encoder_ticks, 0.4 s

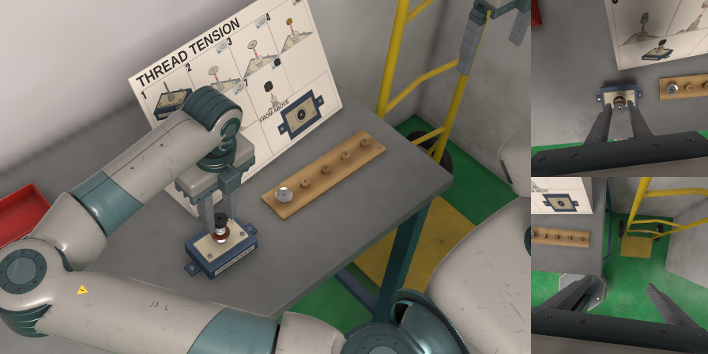R joints 108 70 -81 123 -70 108 -123, 439 -380 241, 0 0 -100, 0 -100 0, 128. L joints 91 43 -85 123 93 -94 86, 502 182 105, 0 0 -100, 11 -99 0, 36. Torso joints 612. Base. Camera -94 526 1097, 49 -37 -79, -59 -81 1
3280,2842,1123,3452,1254,3272,653,128,3085,2536,1081,3442,3110,975,3026,36,612,0,0,2048

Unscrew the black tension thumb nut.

3279,2842,1123,3453,1253,3272,652,128,3074,2536,1093,3440,3108,968,2348,36,613,0,0,2048
